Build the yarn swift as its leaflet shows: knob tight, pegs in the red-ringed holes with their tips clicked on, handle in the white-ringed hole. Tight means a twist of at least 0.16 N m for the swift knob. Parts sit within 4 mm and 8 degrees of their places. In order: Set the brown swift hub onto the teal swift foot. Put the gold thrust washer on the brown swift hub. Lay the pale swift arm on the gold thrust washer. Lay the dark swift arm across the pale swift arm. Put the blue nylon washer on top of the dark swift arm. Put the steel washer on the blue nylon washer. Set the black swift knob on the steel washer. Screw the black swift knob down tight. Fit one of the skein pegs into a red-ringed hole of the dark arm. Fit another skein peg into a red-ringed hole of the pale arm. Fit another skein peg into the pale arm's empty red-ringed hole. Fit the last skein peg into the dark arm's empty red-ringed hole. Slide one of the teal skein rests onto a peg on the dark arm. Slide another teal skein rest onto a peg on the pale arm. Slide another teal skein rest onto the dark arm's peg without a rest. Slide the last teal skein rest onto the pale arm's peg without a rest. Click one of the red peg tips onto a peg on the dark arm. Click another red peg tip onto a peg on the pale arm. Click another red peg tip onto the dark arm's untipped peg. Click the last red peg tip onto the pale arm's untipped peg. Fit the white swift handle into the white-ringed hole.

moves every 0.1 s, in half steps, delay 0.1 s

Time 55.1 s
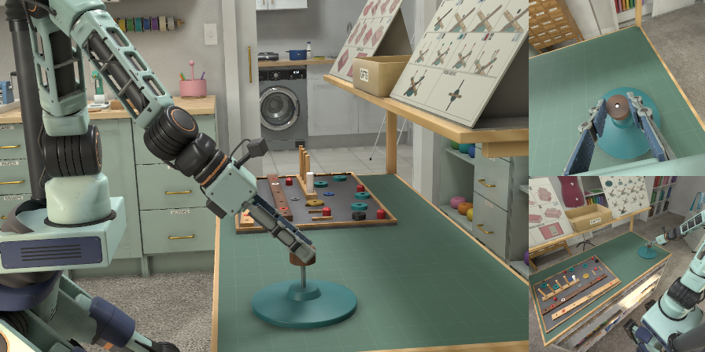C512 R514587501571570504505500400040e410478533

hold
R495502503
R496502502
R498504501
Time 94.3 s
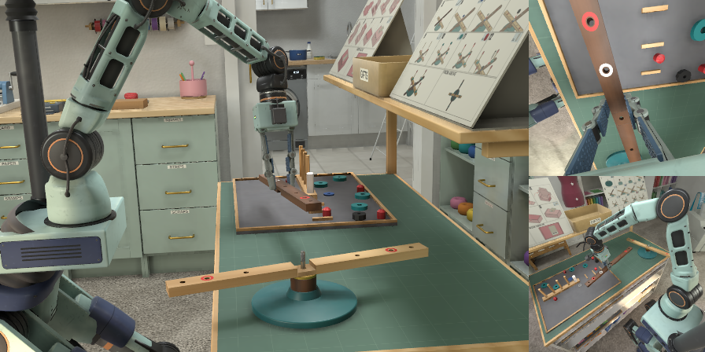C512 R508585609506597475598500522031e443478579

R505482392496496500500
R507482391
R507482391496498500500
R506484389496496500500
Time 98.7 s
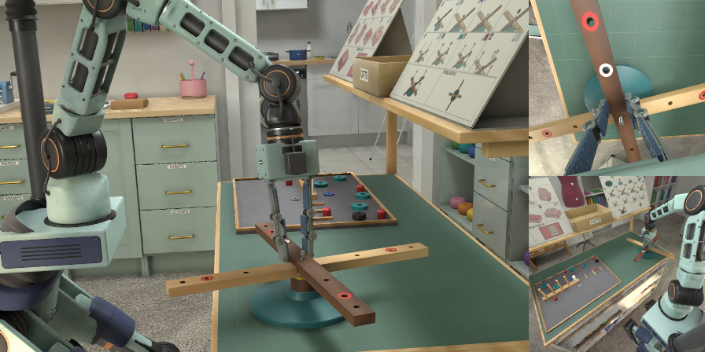C512 R512592510505598484595500531031e436479545

hold
R497504499
R496500497
R494500496
R495500496
R499500498
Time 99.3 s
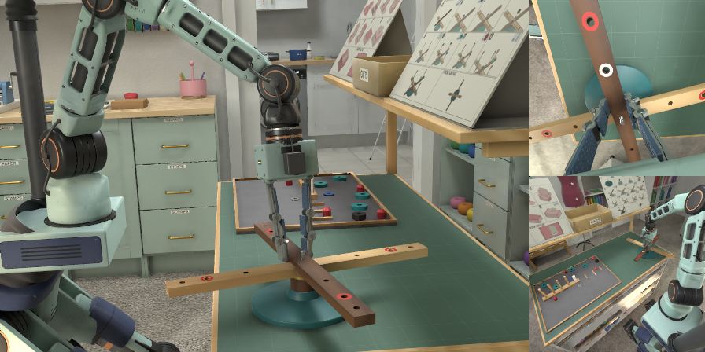C512 R512591510506599484595499531031e435479545

R502500499
R505500502
R508500503
R504500503
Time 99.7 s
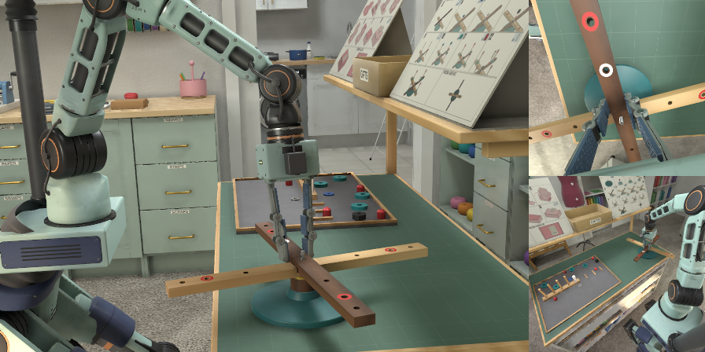C512 R512591510505599484595500530031e436479545

R499500503
R496500505
R493500504
R496500500
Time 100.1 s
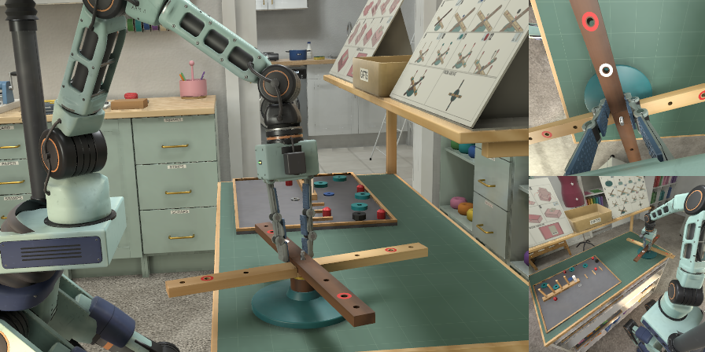C512 R512592510506598484595499531031e435479545

R499500498
R504500495
R506500495
hold
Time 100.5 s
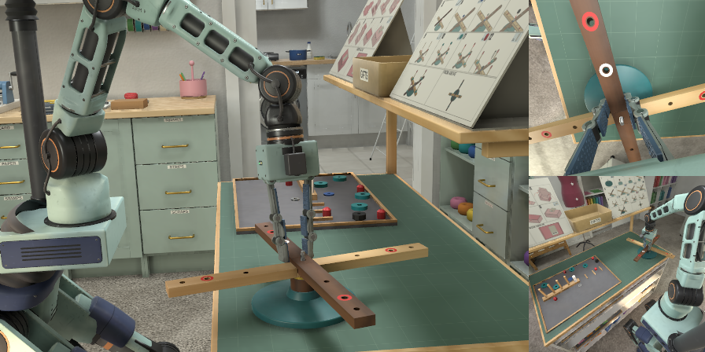C512 R512592510505599484595500531031e436480544

R501500497
R500502500
R498504501
hold
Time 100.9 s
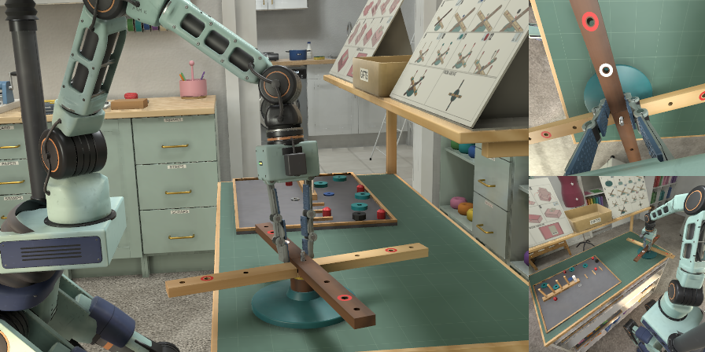C512 R512592510505599484595500531031e436480545

hold
hold
R500504500
R500508500
hold
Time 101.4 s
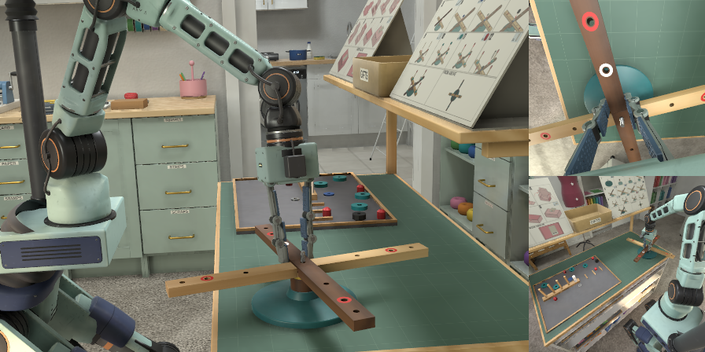C512 R512593510505599484595500531031e436480545

hold
R500502500500500500515
hold
hold
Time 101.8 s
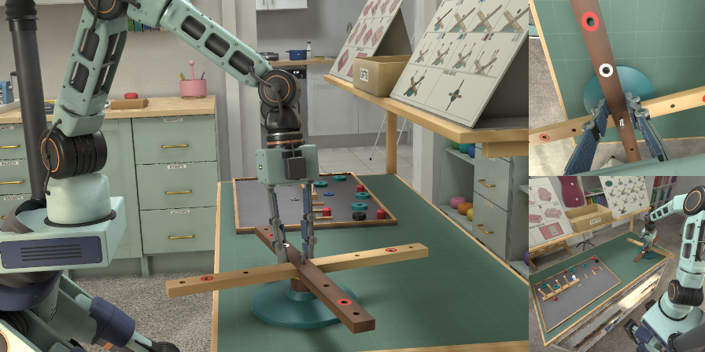C512 R512594510505599484595500531038e436480544

hold
R498496501
R500480504500498500500
R503460514500496500500
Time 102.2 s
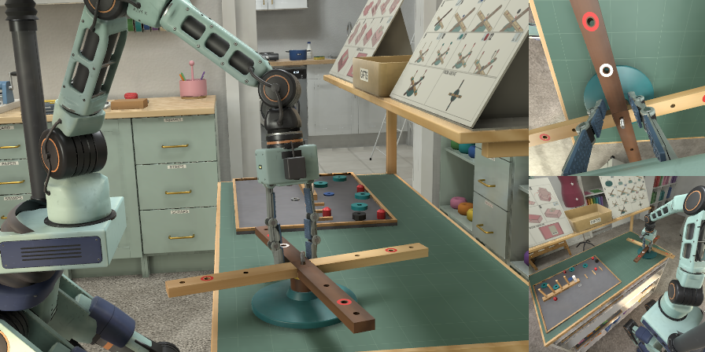C512 R512593510505599484595500531046e436480545

R508446541500490500500
R513442570503484501500
R517454590504478503500
R520468600503476501500e490490525
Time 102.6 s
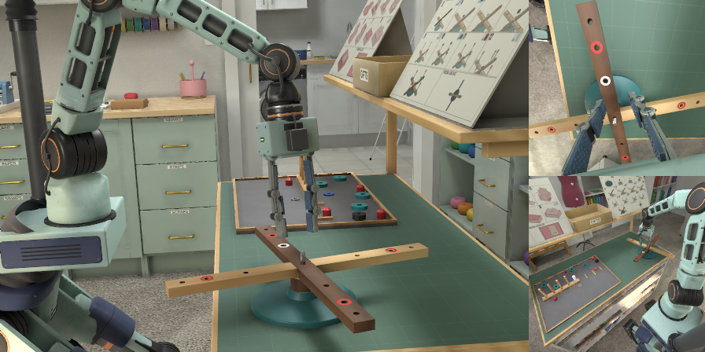C512 R514582521507599486592499539046e432476550

R521482608501476502500
R522490610501476502500
R524498609503476501500
R522504610503478501500
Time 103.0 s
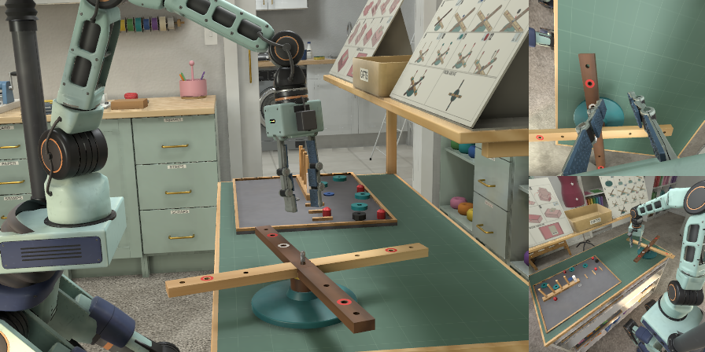C512 R518578547508599488582500557046e432474557

R523510607502478499500
R524512609502478499500
R524514609500480500500e531512513
R525516606500480500500
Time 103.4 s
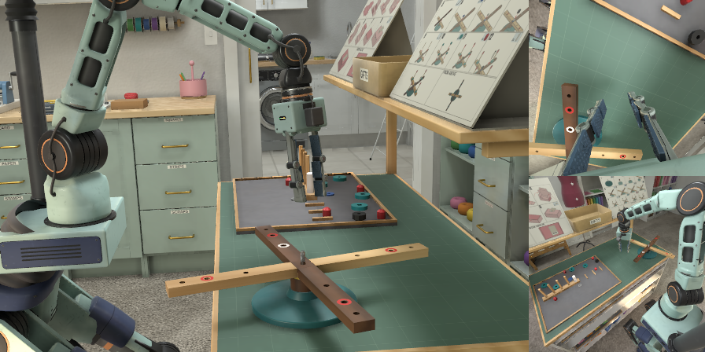C512 R522580567510599489573500568046e435475561

R525520606502480499500
R524520604502480499500
R524520604499480498500
R524520604499482498500
